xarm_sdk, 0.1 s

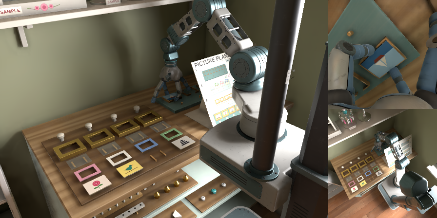R 626 -67 36, 0 0 -100, 100 -1 0, 51, tips 0 -35 158, 111 0 148, 0 36 158, -111 0 148. Base. Camera -375 694 645, 72 -51 -48, -59 -80 -4
arm.set_servo_cartesian([626.5, -67.3, 36.1, -179.8, 0.0, 89.5])
arm.set_gripper_position(271)
arm.move_thumb(0.0, -34.7, 157.6)
arm.move_index(111.2, 0.0, 147.8)
arm.move_middle(0.0, 35.5, 157.5)
arm.move_ring(-111.2, 0.0, 147.8)
base.move(0.0, 0.0, 0.0)

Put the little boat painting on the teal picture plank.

arm.set_servo_cartesian([626.5, -67.3, 36.5, -179.8, 0.0, 89.5])
arm.set_gripper_position(263)
arm.move_thumb(0.0, -35.7, 157.6)
arm.move_index(111.8, 0.0, 147.4)
arm.move_middle(0.0, 34.5, 157.5)
arm.move_ring(-111.7, 0.0, 147.5)
